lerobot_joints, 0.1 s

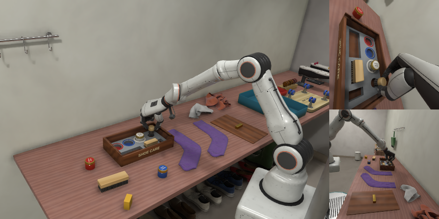R joints 12 32 96 29 15 -76, 766 -132 77, 13 -32 -94, 92 39 -1, 14, tips 21 41 176, 22 90 178, 9 64 89, -14 60 80, -31 59 72. Torso joints 486. Camera 63 1028 871, 43 -79 -45, -86 -51 7
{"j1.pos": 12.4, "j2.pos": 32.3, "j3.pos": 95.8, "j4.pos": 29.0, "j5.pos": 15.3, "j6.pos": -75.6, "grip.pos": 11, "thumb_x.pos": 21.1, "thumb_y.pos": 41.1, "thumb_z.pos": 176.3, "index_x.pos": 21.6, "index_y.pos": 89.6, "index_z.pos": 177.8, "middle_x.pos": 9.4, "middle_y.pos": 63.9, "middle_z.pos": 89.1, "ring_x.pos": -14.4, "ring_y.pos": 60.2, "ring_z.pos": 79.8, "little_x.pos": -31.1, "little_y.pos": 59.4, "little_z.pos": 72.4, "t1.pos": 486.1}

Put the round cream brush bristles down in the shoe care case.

{"j1.pos": 12.4, "j2.pos": 32.8, "j3.pos": 95.7, "j4.pos": 29.9, "j5.pos": 15.0, "j6.pos": -76.5, "grip.pos": 0, "thumb_x.pos": 22.5, "thumb_y.pos": 55.9, "thumb_z.pos": 173.0, "index_x.pos": 24.2, "index_y.pos": 76.1, "index_z.pos": 174.2, "middle_x.pos": 9.4, "middle_y.pos": 64.0, "middle_z.pos": 89.1, "ring_x.pos": -14.8, "ring_y.pos": 60.6, "ring_z.pos": 79.3, "little_x.pos": -30.5, "little_y.pos": 59.3, "little_z.pos": 72.4, "t1.pos": 486.0}
